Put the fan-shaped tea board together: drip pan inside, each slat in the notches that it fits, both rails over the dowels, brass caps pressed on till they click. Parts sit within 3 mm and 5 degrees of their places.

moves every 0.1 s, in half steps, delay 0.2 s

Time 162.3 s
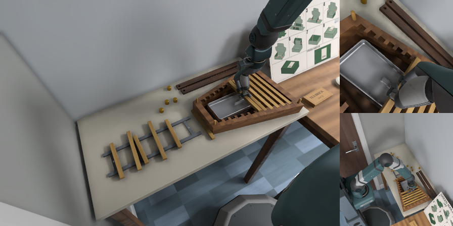C551 R565640375522583449469556577000t530561608i520542564m505543614e577503338

hold
Rt502501499
Rt501501499m500499500
Rt501501499
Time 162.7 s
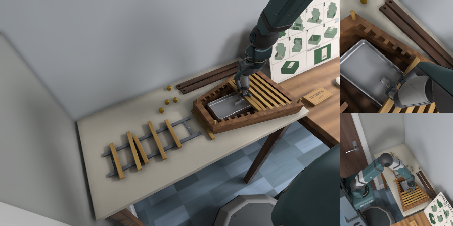C551 R565640375522583449469556577000t533561608i520542564m505542613e577503338

Rt501501499
Rt501500500
Rt501500500m500501500
Rt501500500
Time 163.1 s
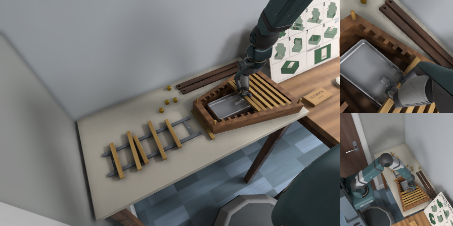C551 R565640375522583449469556577000t534561608i520542564m505541613e577503338

R501500502
Rt499501500
hold
hold
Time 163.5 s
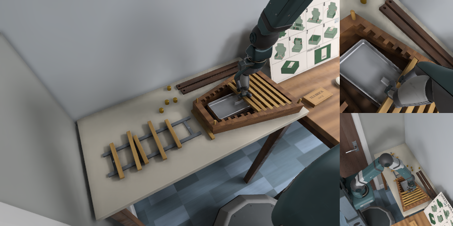C551 R565639375522583449469556577000t535561608i520542564m505541613e577503338

R503498500t499500500
R504494502
R503488500
R501484502
R500484500
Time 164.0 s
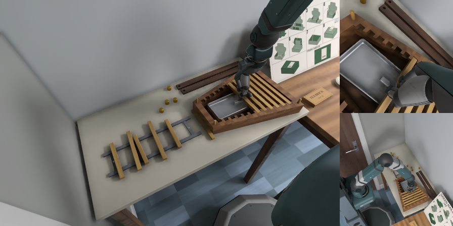C551 R566639375522583449469556577000t534562608i520542564m505542613e577503338

R500486500
hold
hold
hold
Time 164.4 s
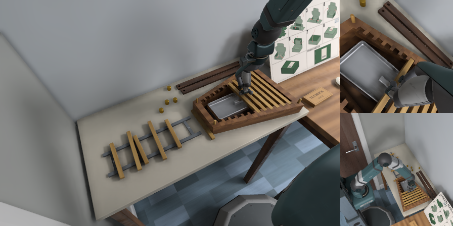C551 R566636375522583449469556577000t534561608i520542564m505542613e578501336

R492486496
R481474491
R462478481m500499500
R443490472
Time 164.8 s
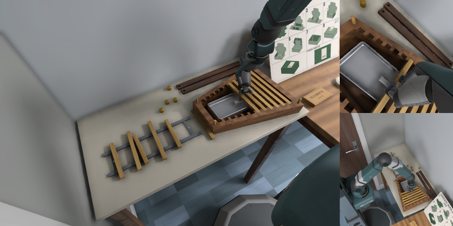C551 R565635375522583449469556577000t534561608i520542564m505542613e578500336

R423496464498500501500
R408500457
R403500453
R402500452
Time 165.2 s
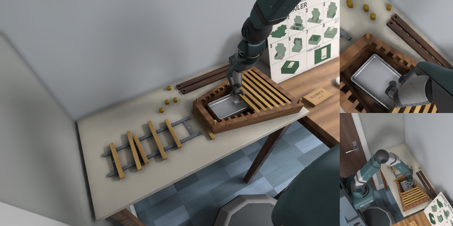C551 R551631368521583449468556577000t534561608i520542564m505541613e569497330

R400500453500500503500
R402502455
R402504455
R402506455
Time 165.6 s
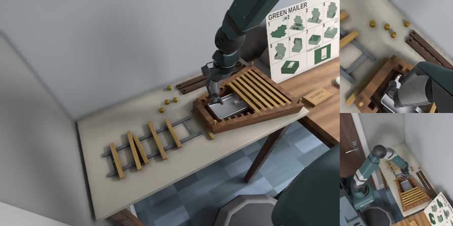C551 R533632360521583448468556576000t534561608i520542564m505541613e561498326

R402510452498502501500
R403514453
R406516457
R411516458500500503500
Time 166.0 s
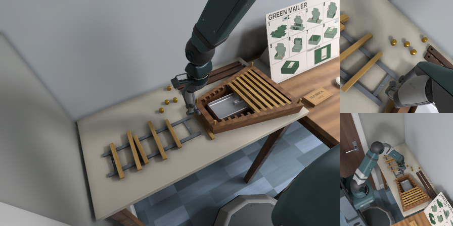C551 R513633350520583447467556576000t534561608i520542564m505541613e550501321

R421514461
R432512467
R442512473
R449512477
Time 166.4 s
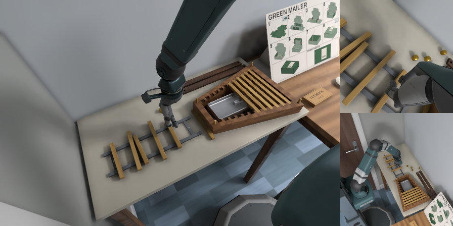C551 R494636341519582447467556576000t534561608i520542564m505541613e539506316

R463510482
R475506489
R488502494
hold
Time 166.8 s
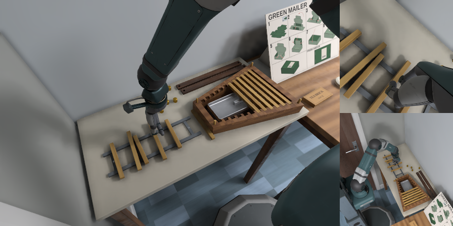C551 R483639336519582447467557576000t534561608i520542564m505541613e533511314

hold
R500500500
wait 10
R504512502500504500500
R505524504500508500500
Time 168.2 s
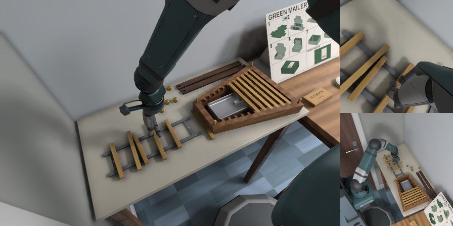C551 R481639335519583447467556576000t534561608i520542564m505541613e533511313

R507526503500508500500
R504522502501506502500
R503520500
R503520500500502500500
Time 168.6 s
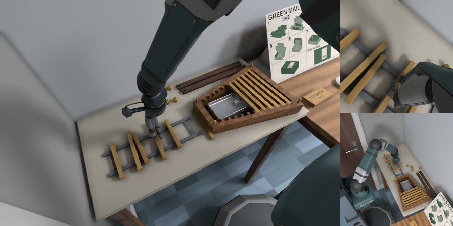C551 R482643335517582446470557577000t534561608i520542564m505541613e532513314

R500518500
R500514500
R500508500
Rt502500499
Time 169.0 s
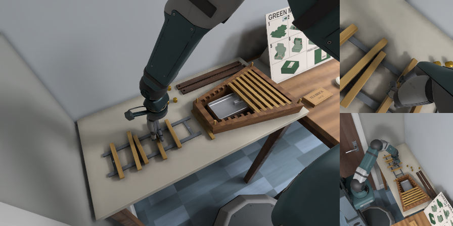C551 R482647335515583446471556577000t534561608i520542564m505541613e530516315

hold
hold
Rt492501501
Rt491501501
